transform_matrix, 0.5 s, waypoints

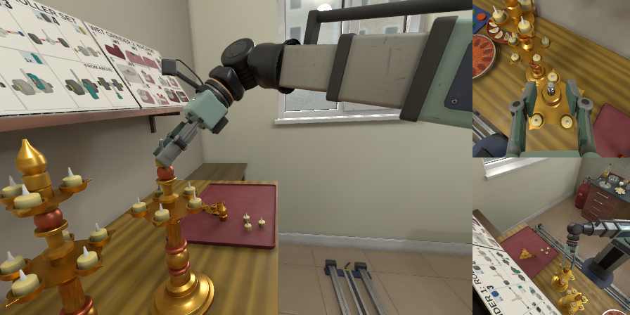R 674 -222 320, 61 43 -67, 58 -82 0, 42. Camera 474 121 403, 19 -95 -25, -98 -18 -6
matrix: 0.546 0.578 0.607 0.674 0.388 -0.816 0.428 -0.222 0.742 0.002 -0.670 0.320; gripper: 0.042

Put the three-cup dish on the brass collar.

matrix: 0.543 0.582 0.605 0.651 0.390 -0.813 0.431 -0.267 0.743 0.002 -0.669 0.330; gripper: 0.037
